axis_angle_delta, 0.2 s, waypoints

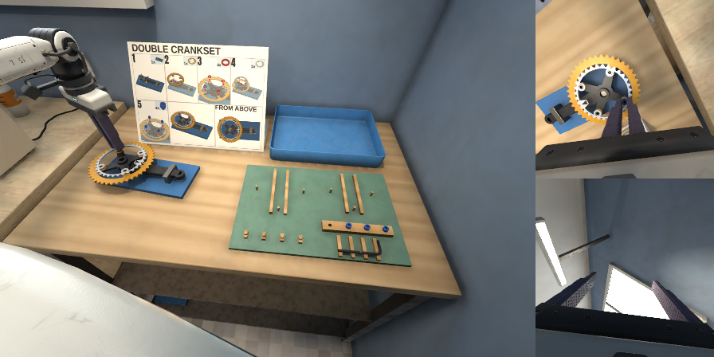R 385 -15 1883, 63 71 32, 44 2 -90, 128. L 455 632 932, 0 0 -100, 14 99 0, 12. Base. Head 22 48. Camera 143 30 1359, 62 26 -74, 38 -92 0

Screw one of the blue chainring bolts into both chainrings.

right position: 0.0 0.0 0.0
left position: -0.1 0.0 0.0; rotation: 0.00 0.00 -1.00 24.7; gripper: 0.7
base: 0.0 0.0 0.0
